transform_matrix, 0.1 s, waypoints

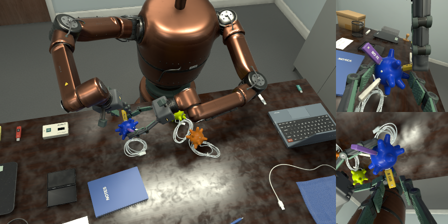R 548 -351 199, -35 33 -88, -15 -94 -30, 40. L 588 -328 148, 5 -93 -38, -100 -6 0, 81. Camera 1291 -393 1121, -60 19 -78, 24 97 5
right matrix: 0.926 -0.152 -0.346 0.548 -0.030 -0.942 0.334 -0.351 -0.377 -0.299 -0.877 0.199; gripper: 0.040
left matrix: 0.025 -0.998 0.053 0.588 -0.374 -0.059 -0.925 -0.328 0.927 0.003 -0.375 0.148; gripper: 0.081

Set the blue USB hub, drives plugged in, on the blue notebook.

right matrix: 0.928 -0.146 -0.343 0.554 -0.028 -0.944 0.328 -0.356 -0.372 -0.295 -0.880 0.212
left matrix: 0.019 -0.999 0.040 0.588 -0.369 -0.044 -0.928 -0.327 0.929 0.003 -0.370 0.148; gripper: 0.072
